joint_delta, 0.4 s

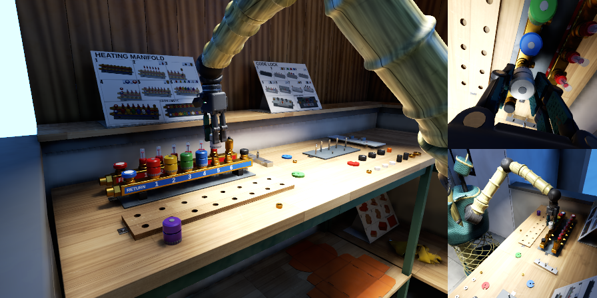R joints 136 -10 -60 97 39 -70 -103, 635 -588 1041, -6 -6 -100, 62 -79 1, 37. Torso joints 494. Base. Camera 555 282 1218, 6 -97 -25, -100 -6 0

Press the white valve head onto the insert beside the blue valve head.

R495502514513507521499490 B500500500
